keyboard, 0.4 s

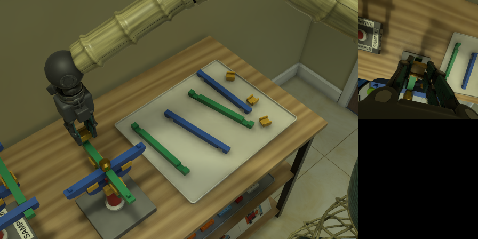R -264 870 667, -1 100 0, 79 1 61, 31. Base. Camera 1147, 0 78 63, 100 0 0

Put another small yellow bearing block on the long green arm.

> a1 f6 s1 l1 x9
